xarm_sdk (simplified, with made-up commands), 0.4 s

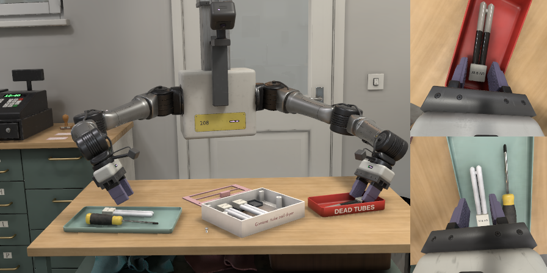R 654 -377 66, 11 46 -88, 97 -24 0, 41. L 717 314 31, 15 -56 -82, -97 -26 0, 43. Base. Camera 2008 -307 496, -97 12 -19, 13 99 -3
right.set_servo_cartesian([654.3, -376.7, 66.1, 180.0, -28.1, 76.2])
right.set_gripper_position(370)
left.set_servo_cartesian([716.6, 313.6, 30.9, 179.9, -35.2, -74.8])
left.set_gripper_position(387)
base.move(0.0, 0.0, 0.0)

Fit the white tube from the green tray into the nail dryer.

right.set_servo_cartesian([654.2, -376.2, 47.6, 180.0, -28.1, 76.2])
left.set_servo_cartesian([716.8, 313.8, 53.5, 179.9, -35.1, -74.7])
